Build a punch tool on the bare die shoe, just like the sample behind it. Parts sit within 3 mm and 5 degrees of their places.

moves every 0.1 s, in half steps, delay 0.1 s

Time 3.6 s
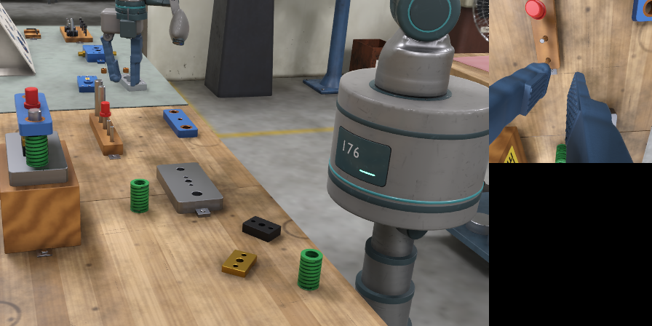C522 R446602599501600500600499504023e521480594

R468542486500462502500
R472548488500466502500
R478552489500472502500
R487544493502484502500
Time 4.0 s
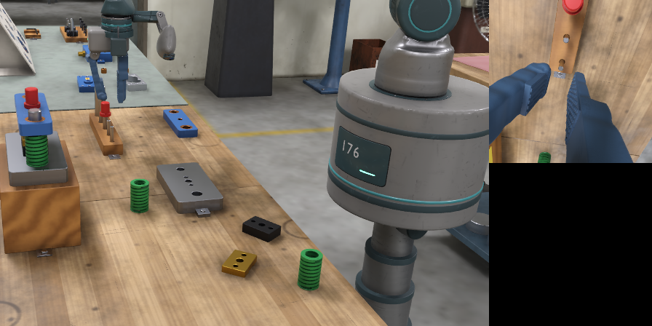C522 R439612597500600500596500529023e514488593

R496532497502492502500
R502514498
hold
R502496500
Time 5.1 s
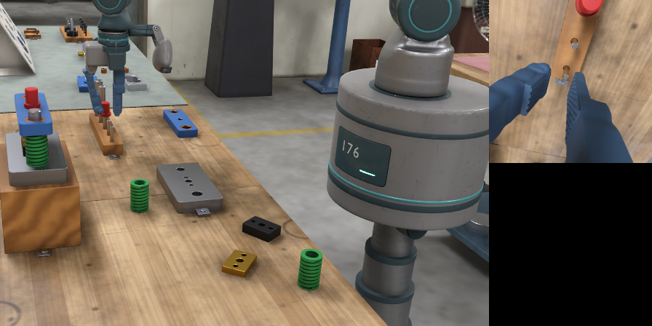C522 R437618596500600500594500535023e511493593

hold
hold
R507512497
R509530496
R509548496
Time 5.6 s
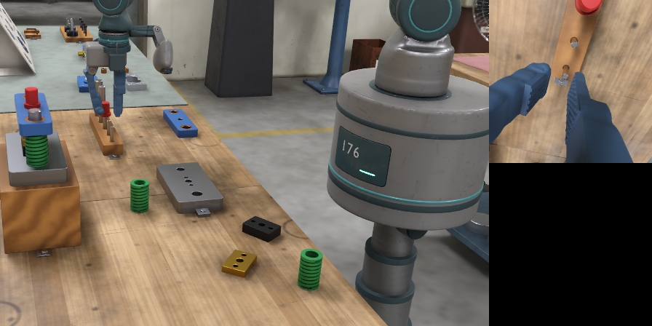C522 R438619596500600500594500535023e511493593

R504554499
R504548499
R504534501500500500500
R500516498
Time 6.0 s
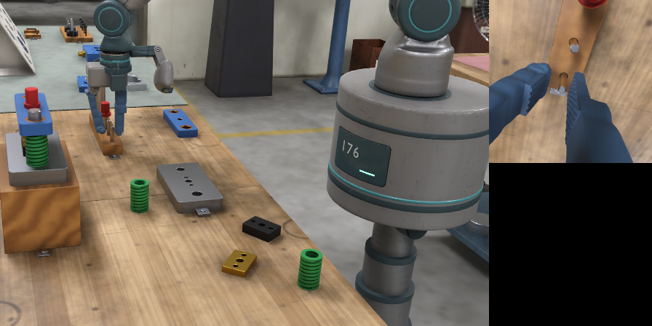C522 R438630595500600500594500535023e508499593

R498506498
hold
hold
R502496500500500500477
hold
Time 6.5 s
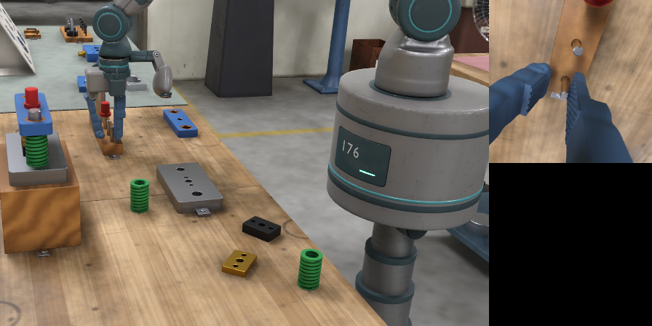C522 R438631595500600500594500535023e506502593

hold
hold
hold
hold
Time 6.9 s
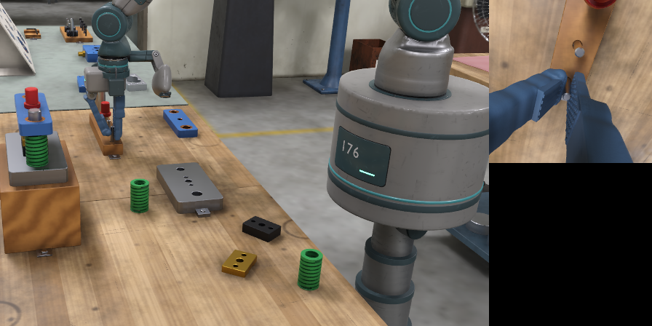C522 R437631595500600500594500535006e506502593

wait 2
R506476501
R506456499
R512438492
R522438480
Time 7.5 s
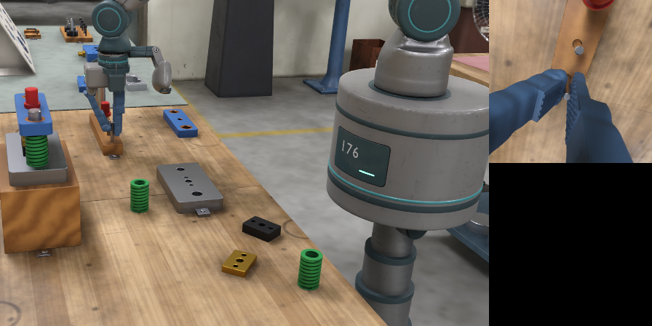C522 R437628595500600500594500535006e508499593

R541446457
R562458437
R576470423
R582476418
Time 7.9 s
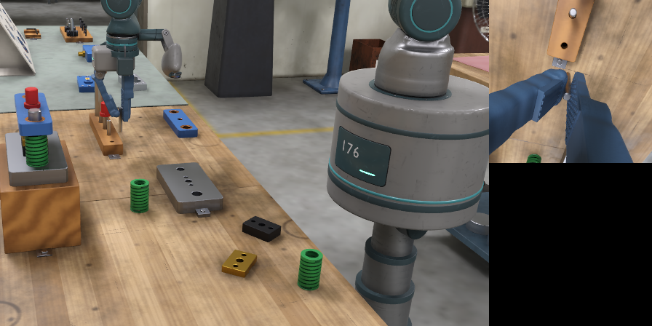C522 R445618588500600500594500534006e514488588

R584484417
R584490415
R584496415
R584500415
